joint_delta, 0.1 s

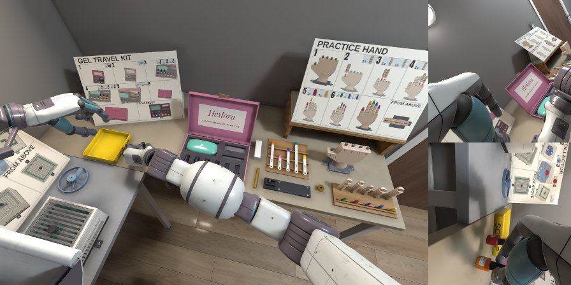R joints 42 2 -76 90 5 -35 -41, 517 402 53, 80 28 -53, -33 94 0, 1, tips 22 43 153, 24 74 155, 8 54 91. L joints 107 111 -118 125 128 -20 -60, 441 456 264, 35 -24 -91, -75 51 -42, 19, tips 21 -30 153, 23 -85 155, 8 -54 93. Torso joints 552. Base. Head 13 54. Camera 121 16 742, 57 13 -81, 22 -98 0

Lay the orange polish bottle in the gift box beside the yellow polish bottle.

R500500500500500500500499t501510496i501490496m500500496 L500500500500500500500499t500500500i500501500m500499500 B500500500
